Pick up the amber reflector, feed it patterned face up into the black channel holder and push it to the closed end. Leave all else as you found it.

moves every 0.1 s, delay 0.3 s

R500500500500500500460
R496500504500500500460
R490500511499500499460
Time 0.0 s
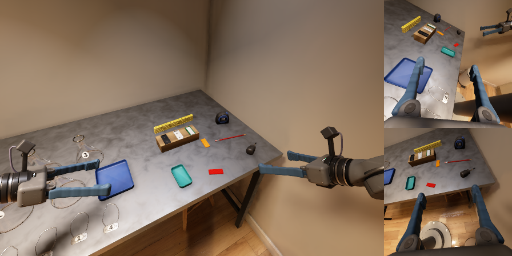C538 R570611340458561567588509546124e652546238 L438605323576544547560479423124e368612219

R479502524498501498500
R468504538498502497500
R460506547497502497460
R456507551497502496460
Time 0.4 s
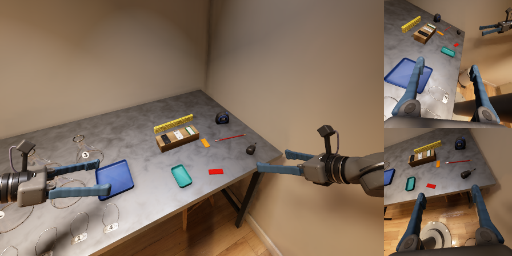C538 R568611342459562567588509546122e652549239 L438605323576544547560479423124e368612219

R454509552497502496460
R453510552497502496460
R453513552497503496474
R454514552497503496500
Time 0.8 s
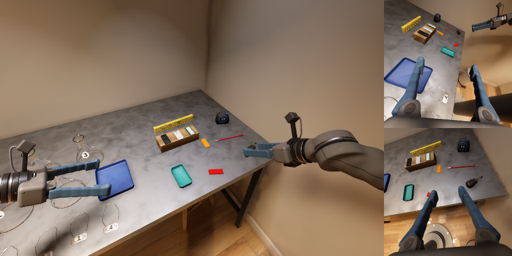C538 R555614358462566565589507544044e646577260 L438605323576544547560479423124e368612219

R455518552498503495500
R455520551498502495500
R456524550498502496500
R458527549497502496500
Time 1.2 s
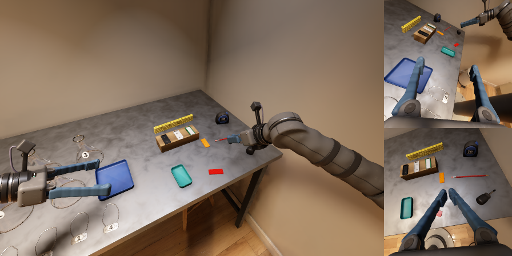C538 R539618376467570563591505542005e628593284 L438605323576544547560479423124e368612219

R462532544498503496500
R467537538498503496500
R477536527499502497500
R488529517
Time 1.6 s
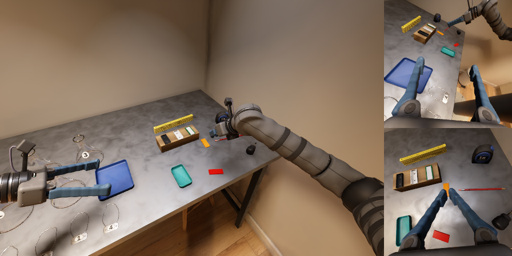C538 R524626394471574560592503540005e607598300 L438605323576544547560479423124e368612219

R496519508500501499500
R500511503
hold
hold
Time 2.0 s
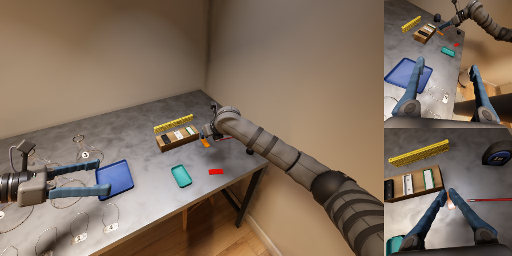C538 R516638402475577559592500538005e593601307 L438605323576544547560479423124e368612219

hold
hold
R500504500
R500508500
R500512500
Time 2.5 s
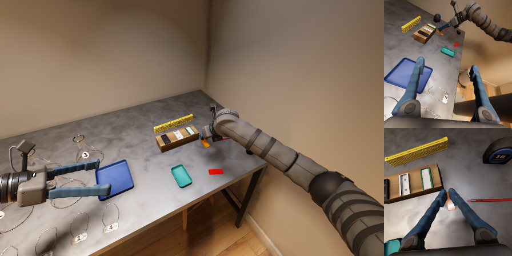C538 R516639403476577559593500538005e592602307 L438605323576544547560479423124e368612219

R500512500500499500500
R500512500
R501510500
R505506496
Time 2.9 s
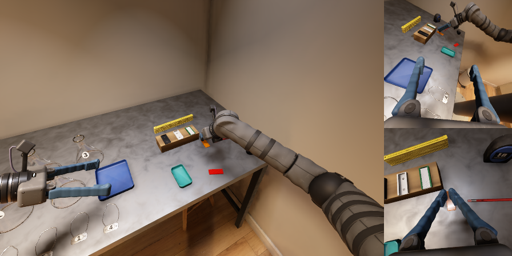C538 R516642403476577560593500538005e592602307 L438605323576544547560479423124e368612219

R510504491500500500497
R518504485
R523504479
R526503476
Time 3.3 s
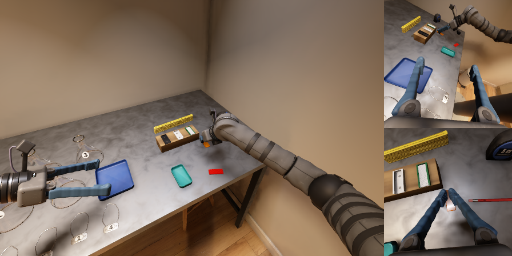C538 R516644403475576560592500539004e592603306 L438605323576544547560479423124e368612219

R527503475
R527503475
R527503475
R527503475
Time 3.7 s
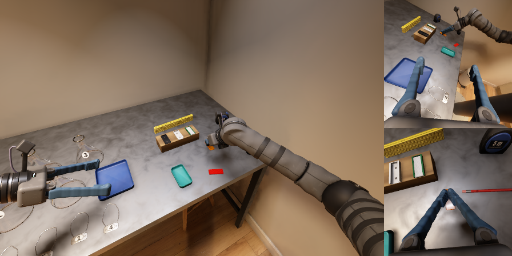C538 R523644397475576560592500539000e600604301 L438605323576544547560479423124e368612219

R526503476499500500504e527500478
R523503479499500500497
R518502483
R511497490
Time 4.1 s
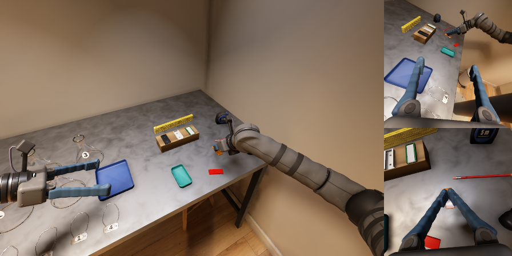C538 R532644388475576560592500539000e610604294 L438605323576544547560479423124e368612219

R505491496
R498490507499500499507
R492492516
R487498524500500500500
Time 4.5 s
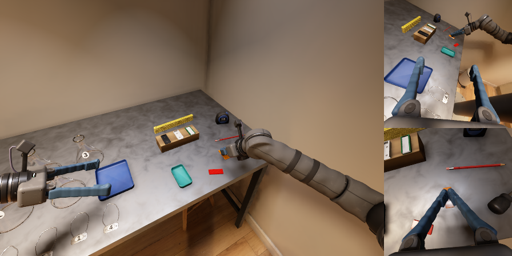C538 R538644382475576560592500539000e617603288 L438605323576544547560479423124e368612219

R485501529
R486504527
R488506523
R492510514
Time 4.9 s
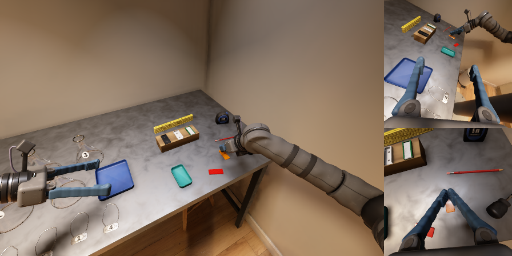C538 R536642386475577559592500539002e614602292 L438605323576544547560479423124e368612219

R496512507
hold
R500505500
hold
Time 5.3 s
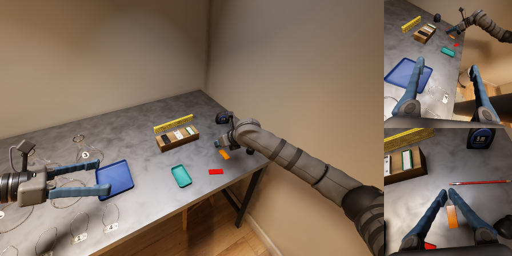C538 R532644395475577559592500539004e607603297 L438605323576544547560479423124e368612219

hold
R504503492499499500500
R507502485499497500500
R510502479
R511502477
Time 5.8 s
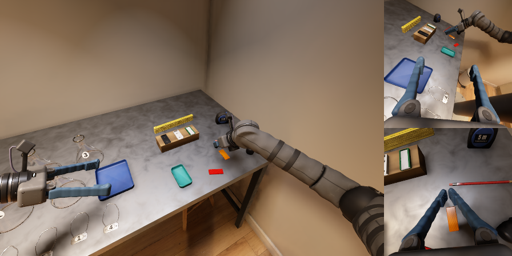C538 R532645395475576560592500539004e607603297 L438605323576544547560479423124e368612219

R511502474
R512502470499500499500
R513502466
R514502465
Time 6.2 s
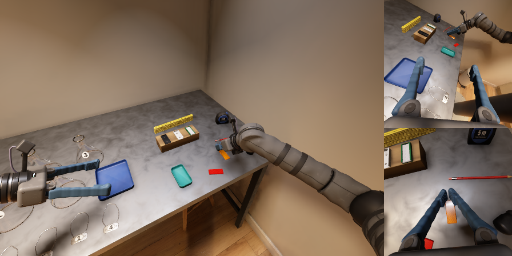C538 R534645390473576559591500541004e612603293 L438605323576544547560479423124e368612219

R514502465e522499476
R514502466
R513502466
R513503469
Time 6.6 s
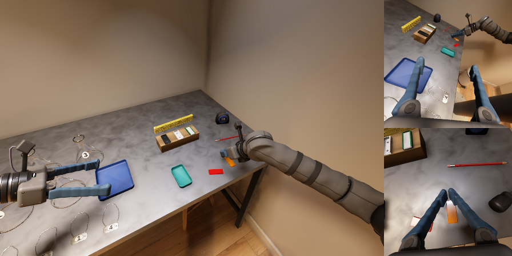C538 R539645379474576559591499541004e619602287 L438605323576544547560479423124e368612219

R510503475
R507503483
R503499492
R501495497500500500540
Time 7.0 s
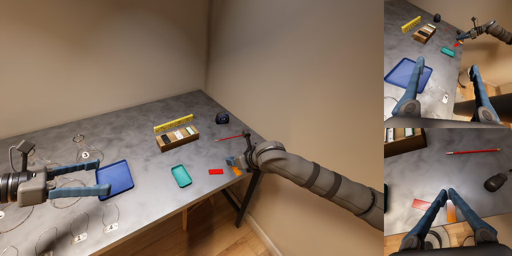C538 R543645368474576560591500541003e627601279 L438605323576544547560479423124e368612219

R503492492504500502500
R508490484508500504500
R513493473513500506500
R515494468515500507500
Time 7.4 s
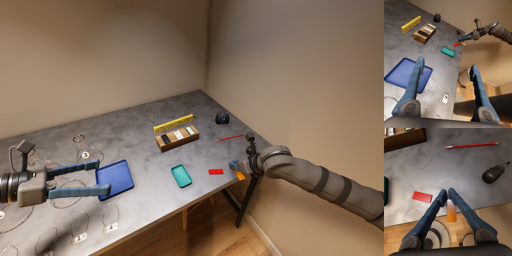C538 R545645364474576559591500541004e629600276 L438605323576544547560479423124e368612219

R513497469515500507500
R510498475512499506500
R506499485
hold
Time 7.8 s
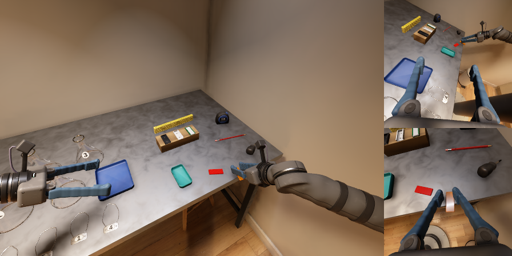C538 R548642356470567568591500540039e637597265 L438605323576544547560479423124e368612219

R500500498501500501500
hold
hold
hold
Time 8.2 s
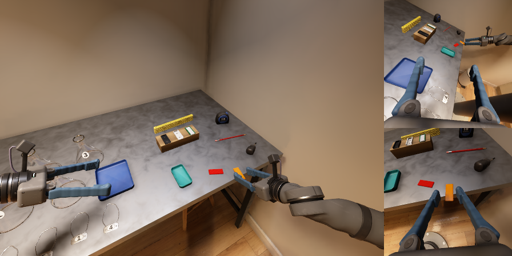C538 R551641350466558574591500541044e642593255 L438605323576544547560479423124e368612219

R500506501500504500491
R501511501500507500500
R501513502500508500500
R501510502500507499500
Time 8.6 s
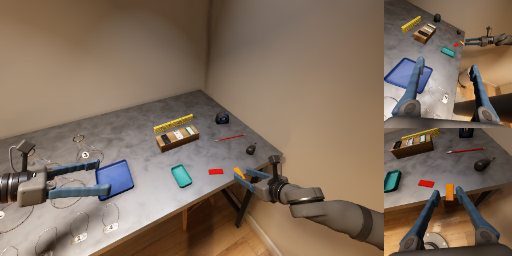C538 R551642349466557575591500541044e642594255 L438605323576544547560479423124e368612219

hold
R500503501500503500500
R500501500500501500500
R500501501500500500460
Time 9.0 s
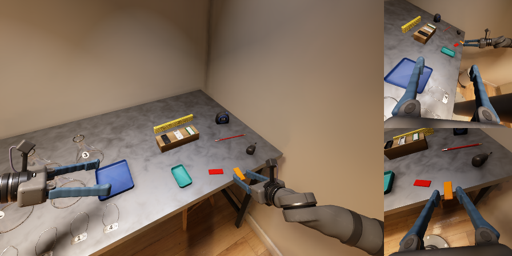C538 R551645350473557577594500533044e639599254 L438605323576544547560479423124e368612219

hold
R500500500500500500500
hold
hold
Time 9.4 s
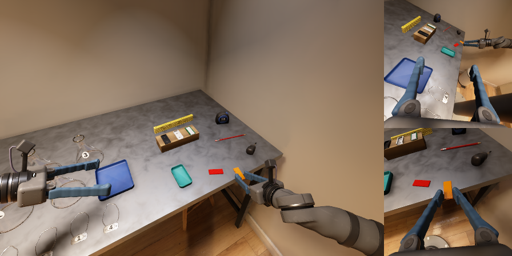C538 R551646350474557578595500532024e638601254 L438605323576544547560479423124e368612219

hold
R499492500
R495483501500499500500
R480471504500497500500
R462465507500496500500
R445468510500495500500e463532539
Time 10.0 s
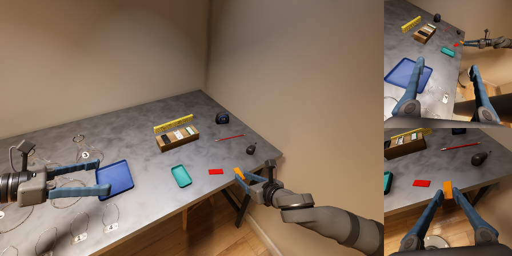C538 R551645350474557578595500532024e638601254 L438605323576544547560479423124e368612219

R434476513500495500500
R428485515500495500500
R426492517500495500500
R426497518500495500500
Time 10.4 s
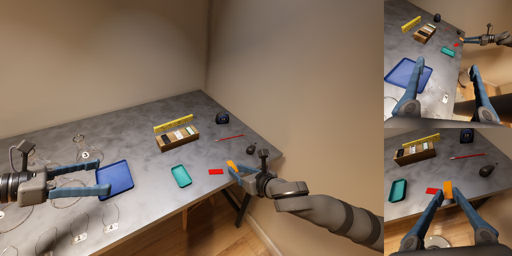C538 R540635352471557577594500535024e633605263 L438605323576544547560479423124e368612219

R427501520501495500500
R428503523501495500500e436516534
R430505526500494500500e439510531
R439506527500495501500
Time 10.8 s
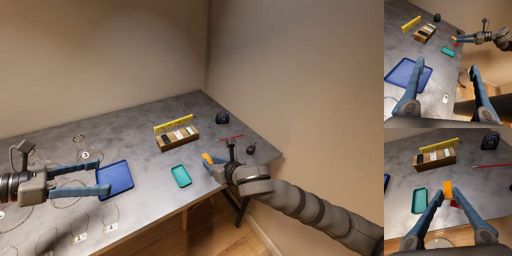C538 R515631358467558575591500541024e611617279 L438605323576544547560479423124e368612219

R450506527500496501500
R467505523501497501500
R480503518
R492502511
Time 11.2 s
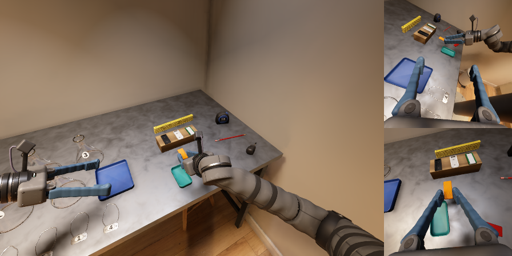C538 R491633367462558572589500546024e590621291 L438605323576544547560479423124e368612219

hold
hold
hold
hold
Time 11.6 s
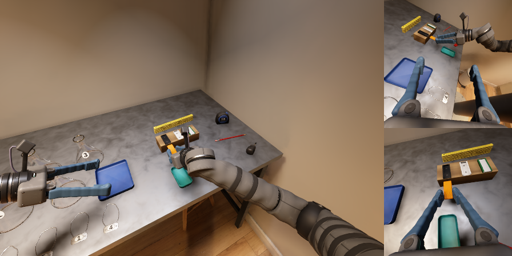C538 R482634374460557572587500549024e582620296 L438605323576544547560479423124e368612219

R499501502
R497501505
R496501506499501500500
R496500506
R497500506
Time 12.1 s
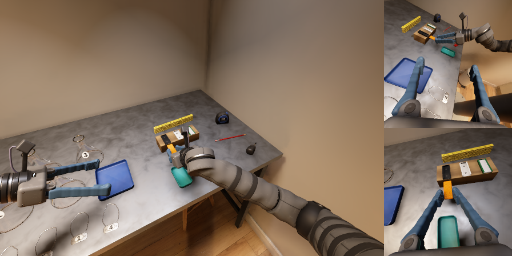C538 R482634374460557572587500549024e582620296 L438605323576544547560479423124e368612219

R497500505
R497500506
R497500506
R498500505
